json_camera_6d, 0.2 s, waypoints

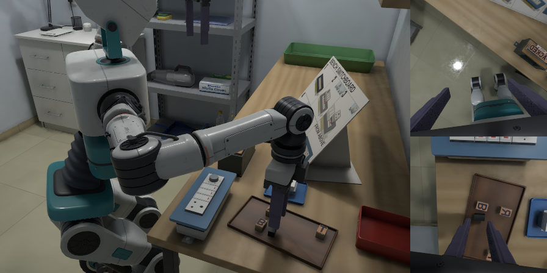R 167 185 764, -1 87 49, 48 -43 77, 36. L -29 -346 1142, -1 87 49, 38 45 -81, 128. Base. Camera 595, 1 -87 -49
{"right": {"position": [0.167, 0.185, 0.764], "rotation": [-0.880, -0.237, 0.412, 0.476, -0.428, 0.769], "gripper": 0.036}, "left": {"position": [-0.029, -0.346, 1.142], "rotation": [0.926, -0.179, 0.333, 0.378, 0.453, -0.808], "gripper": 0.128}, "base": [0.000, 0.000, 0.000]}

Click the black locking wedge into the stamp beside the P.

{"right": {"position": [0.166, 0.184, 0.766], "rotation": [-0.907, -0.211, 0.364, 0.421, -0.442, 0.792], "gripper": 0.036}, "left": {"position": [-0.029, -0.345, 1.142], "rotation": [0.926, -0.179, 0.333, 0.378, 0.453, -0.808], "gripper": 0.128}, "base": [0.000, 0.000, 0.000]}
